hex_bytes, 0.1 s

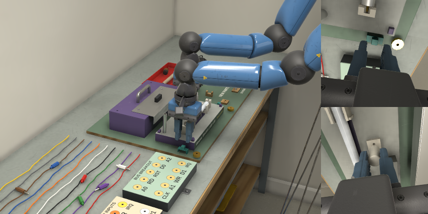R 111 776 1570, 0 100 0, -91 0 42, 20. L 92 802 1389, 0 100 0, 91 0 -42, 26. Base. Camera 873, 1 45 89, 100 -2 0

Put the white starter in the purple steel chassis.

8047FB81D800800800DAF800800800800800800B92800800800
